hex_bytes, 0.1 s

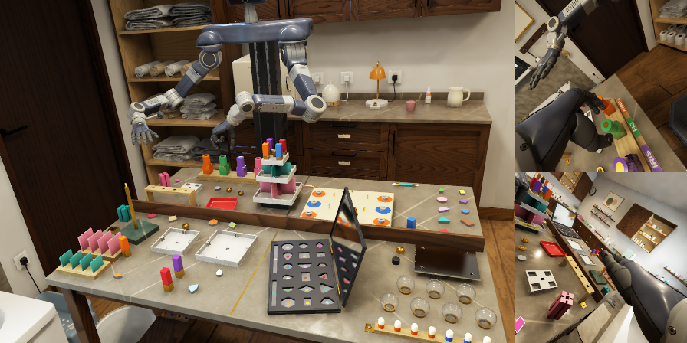R -512 580 1611, 16 88 -44, 29 -47 -83, 30, tips 56 103 74, 27 144 97, 4 153 102, -17 144 97, -40 123 85. L -196 601 1652, -4 100 4, 94 5 -34, 48, tips 15 -16 125, 24 -78 126, 6 -78 125, -10 -40 66, -21 -39 59. Base. Camera 752, -4 40 91, 100 9 0

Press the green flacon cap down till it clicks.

800800800800800800B0880080080080080080080080080080080080080080080083E8227C38008008006FA7FF80D8008027F38008007F3800800800800800800800800800800
